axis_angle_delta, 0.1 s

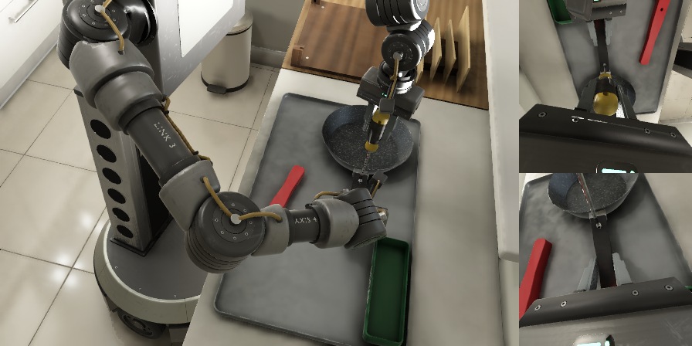R 534 -68 39, -14 72 -68, 98 20 0, 27. L 519 4 210, -2 0 -100, -99 14 2, 33. Base. Camera 588 -800 941, -24 61 -76, 90 43 6

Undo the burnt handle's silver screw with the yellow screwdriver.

right position: 0.0 0.0 0.0; rotation: -0.79 -0.55 -0.27 0.1; gripper: 0.0
left position: 0.0 0.0 0.1; rotation: 0.00 0.00 -1.00 32.0; gripper: 2.3
base: 0.0 0.0 0.0
